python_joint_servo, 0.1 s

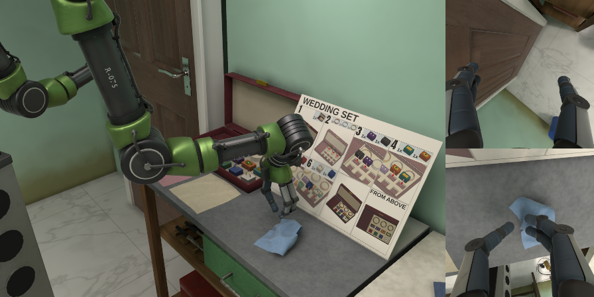R joints 42 4 88 30 -103 74, 402 -459 851, -6 -14 -99, -36 -92 15, 17, tips 0 -18 145, 12 16 147, -12 16 146. L joints 0 14 85 0 -110 0, 596 221 905, 48 0 -88, -88 0 -48, 126, tips 0 75 145, 12 -74 147, -12 -74 147. Torso joints 734. Camera -424 -798 1514, 75 46 -47, 51 -86 -4
right.servo_j([0.724, 0.075, 1.544, 0.524, -1.789, 1.291])
right.gripper.move(0.017)
right.move_thumb(0.000, -0.018, 0.145)
right.move_index(0.012, 0.016, 0.147)
right.move_middle(-0.012, 0.016, 0.146)
left.servo_j([0.001, 0.238, 1.487, 0.000, -1.924, -0.001])
left.gripper.move(0.126)
left.move_thumb(0.000, 0.075, 0.145)
left.move_index(0.012, -0.074, 0.147)
left.move_middle(-0.012, -0.074, 0.147)
torso.move(0.734)

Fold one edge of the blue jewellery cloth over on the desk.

right.servo_j([0.775, 0.024, 1.608, 0.580, -1.847, 1.269])
right.gripper.move(0.018)
right.move_middle(-0.012, 0.017, 0.147)
left.servo_j([0.001, 0.239, 1.486, 0.000, -1.923, -0.001])
